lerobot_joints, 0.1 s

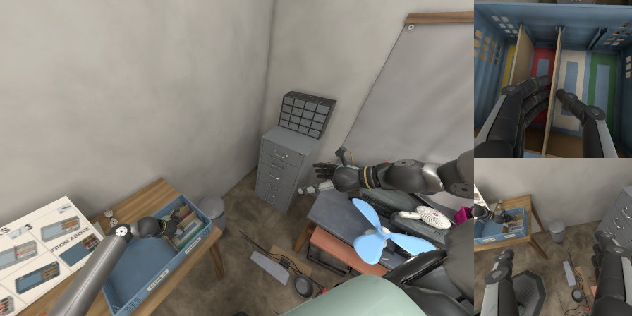R joints -4 146 -63 139 41 12 -173, 401 -395 406, 68 38 -62, 43 -90 -8, 126, tips 0 -75 145, 23 74 147, 0 74 147, -23 74 147. L joints 24 24 -33 79 -51 -40 116, 599 113 42, 36 -34 -87, -82 -55 -13, 8, tips 0 14 144, 23 -13 146, 0 -12 146, -23 -13 147. Torso joints 879. Base. Camera 134 -30 816, 72 -25 -64, -33 -94 0
{"right_j1.pos": -3.6, "right_j2.pos": 146.4, "right_j3.pos": -63.1, "right_j4.pos": 139.2, "right_j5.pos": 41.0, "right_j6.pos": 12.0, "right_j7.pos": -172.7, "right_grip.pos": 100, "right_thumb_x.pos": 0.0, "right_thumb_y.pos": -75.3, "right_thumb_z.pos": 145.1, "right_index_x.pos": 23.0, "right_index_y.pos": 73.6, "right_index_z.pos": 146.7, "right_middle_x.pos": 0.0, "right_middle_y.pos": 73.6, "right_middle_z.pos": 146.7, "right_ring_x.pos": -23.0, "right_ring_y.pos": 73.6, "right_ring_z.pos": 146.7, "left_j1.pos": 24.1, "left_j2.pos": 23.9, "left_j3.pos": -32.8, "left_j4.pos": 79.2, "left_j5.pos": -50.7, "left_j6.pos": -39.8, "left_j7.pos": 115.8, "left_grip.pos": 6, "left_thumb_x.pos": 0.0, "left_thumb_y.pos": 13.6, "left_thumb_z.pos": 144.2, "left_index_x.pos": 23.0, "left_index_y.pos": -12.5, "left_index_z.pos": 146.3, "left_middle_x.pos": 0.0, "left_middle_y.pos": -12.3, "left_middle_z.pos": 146.0, "left_ring_x.pos": -23.0, "left_ring_y.pos": -12.5, "left_ring_z.pos": 146.5, "t1.pos": 878.7, "forward.pos": 0.0, "left.pos": 0.0, "turn_left.pos": 0.0}

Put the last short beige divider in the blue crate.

{"right_j1.pos": -3.7, "right_j2.pos": 146.4, "right_j3.pos": -63.1, "right_j4.pos": 139.1, "right_j5.pos": 41.0, "right_j6.pos": 12.0, "right_j7.pos": -172.7, "right_grip.pos": 100, "right_thumb_x.pos": 0.0, "right_thumb_y.pos": -75.3, "right_thumb_z.pos": 145.1, "right_index_x.pos": 23.0, "right_index_y.pos": 73.6, "right_index_z.pos": 146.8, "right_middle_x.pos": 0.0, "right_middle_y.pos": 73.6, "right_middle_z.pos": 146.8, "right_ring_x.pos": -23.0, "right_ring_y.pos": 73.6, "right_ring_z.pos": 146.8, "left_j1.pos": 24.1, "left_j2.pos": 23.9, "left_j3.pos": -32.7, "left_j4.pos": 79.4, "left_j5.pos": -50.9, "left_j6.pos": -39.9, "left_j7.pos": 116.0, "left_grip.pos": 12, "left_thumb_x.pos": 0.0, "left_thumb_y.pos": 18.0, "left_thumb_z.pos": 144.1, "left_index_x.pos": 23.0, "left_index_y.pos": -16.6, "left_index_z.pos": 146.0, "left_middle_x.pos": 0.0, "left_middle_y.pos": -16.0, "left_middle_z.pos": 146.1, "left_ring_x.pos": -23.0, "left_ring_y.pos": -16.6, "left_ring_z.pos": 146.2, "t1.pos": 878.8, "forward.pos": 0.0, "left.pos": -0.1, "turn_left.pos": 0.0}
